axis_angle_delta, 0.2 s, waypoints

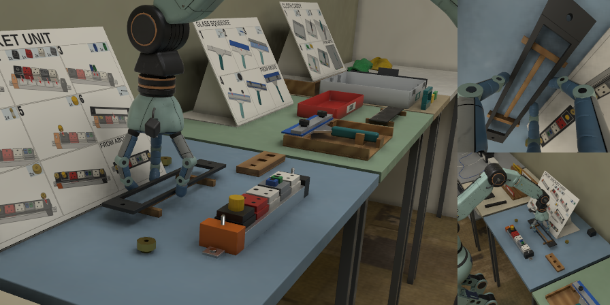R 543 -42 830, 1 -1 -100, 100 0 1, 64, tips 0 -52 147, 30 18 147, -29 17 147. Base. Camera 28 750 1145, 42 -87 -26, -89 -45 6

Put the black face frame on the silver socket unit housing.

position: -3.2 0.1 2.7; rotation: -0.05 -1.00 0.00 5.4; gripper: 4.9; thumb: 0.0 1.0 -0.1; index: -0.5 -0.7 -0.2; middle: 0.5 -0.7 -0.2
